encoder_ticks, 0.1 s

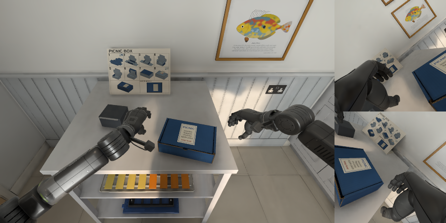R joints 50 53 -51 99 62 -52 13, 542 -229 1012, 13 14 -98, 89 43 17, 50, tips 15 14 124, 21 79 125, 4 79 125, -12 80 122, -28 82 110. L joints 27 36 -41 114 -4 -52 51, 544 145 1013, 57 -10 -81, -80 14 -58, 50, tips 15 -14 124, 21 -79 126, 4 -79 126, -12 -80 122, -28 -82 109. Torso joints 390. Base. Head 6 41. Camera 76 7 1491, 76 7 -65, 10 -100 0
2618,2655,1471,3180,2758,1460,2201,50,15,14,124,21,79,125,4,79,125,-12,80,122,-28,82,110,2357,2461,1582,3347,2008,1456,2625,50,15,-14,124,21,-79,126,4,-79,126,-12,-80,122,-28,-82,109,390,0,0,2048,2112,2509

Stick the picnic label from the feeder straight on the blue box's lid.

2619,2655,1471,3179,2758,1459,2201,50,15,13,125,21,79,125,4,79,125,-12,80,122,-28,82,110,2355,2462,1583,3350,2007,1456,2625,50,15,-14,124,21,-79,125,4,-79,126,-12,-80,122,-28,-82,109,390,0,0,2048,2110,2509
